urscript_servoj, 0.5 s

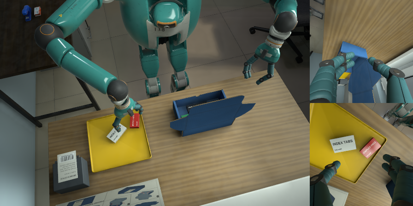R joints 85 65 -86 95 92 -72 -77, 486 -265 879, 0 0 -100, -56 83 0, 101, tips 0 -60 145, 12 59 146, -12 58 146. L joints 33 63 -11 114 78 -84 -115, 466 275 957, 33 -36 -87, 87 47 13, 33, tips 0 26 146, 12 -24 147, -12 -24 147. Torso joints 481. Base. Camera 924 -196 1774, -48 5 -88, 22 97 -6
servoj([1.4781, 1.1408, -1.4934, 1.6579, 1.6058, -1.2598, -1.3449]) # right
rq_move(51) # right
set_thumb([0.000, -0.060, 0.145]) # right
set_index([0.012, 0.059, 0.146]) # right
set_middle([-0.012, 0.058, 0.146]) # right
servoj([0.5830, 1.0955, -0.1836, 1.9855, 1.3544, -1.4579, -2.0018]) # left
rq_move(189) # left
set_thumb([0.000, 0.026, 0.146]) # left
set_index([0.012, -0.024, 0.147]) # left
set_middle([-0.012, -0.024, 0.147]) # left
set_torso([0.481])
set_base([0.000, 0.000, 0.0000])

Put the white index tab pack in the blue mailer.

servoj([1.4082, 1.2321, -1.4928, 1.5583, 1.6318, -1.2201, -1.6887]) # right
rq_move(52) # right
set_index([0.012, 0.058, 0.146]) # right
servoj([0.5830, 1.0962, -0.1826, 1.9848, 1.3554, -1.4581, -2.0028]) # left
